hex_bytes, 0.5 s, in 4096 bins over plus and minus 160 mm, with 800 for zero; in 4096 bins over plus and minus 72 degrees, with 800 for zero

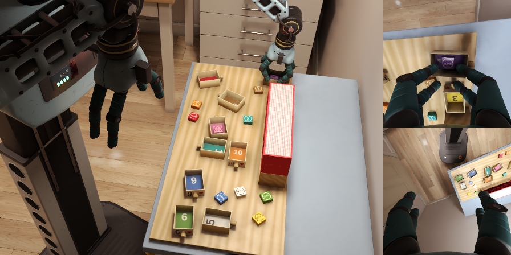R -111 561 542, 0 100 0, 53 0 85, 112, tips 19 -66 131, 19 66 131, -19 66 131, -19 -66 131. L 268 1015 1139, -9 100 2, 96 9 -26, 32, tips 19 24 131, 19 -24 130, -19 -20 131, -19 20 131. Base. Camera 1873, 0 74 67, 100 1 0

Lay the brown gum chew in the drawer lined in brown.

8008008008008008000008008008008008008008008008008008008006E16A17CF7BE83EB33AC08008157FF8007DF7FA8007AC801800854801800800800
